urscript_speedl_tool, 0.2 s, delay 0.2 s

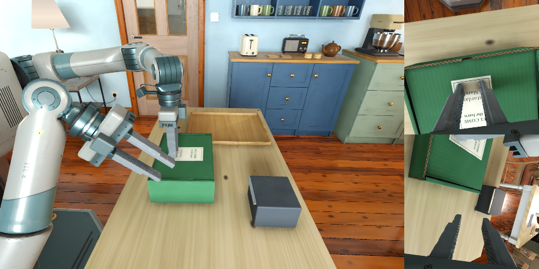R -89 322 402, 74 67 8, 67 -74 7, 40. L -89 402 592, 1 100 0, 2 0 100, 30. Base. Camera 497, 0 50 87, 100 -1 0

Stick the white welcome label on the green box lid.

speedl(in_tool([0.000, 0.000, 0.000, 0.00, 0.00, 0.00]), a=5) # right
rq_move(175) # right
speedl(in_tool([-0.007, 0.059, -0.184, 0.00, 0.00, 0.00]), a=5) # left
rq_move(154) # left
set_base([0.000, 0.000, 0.00])
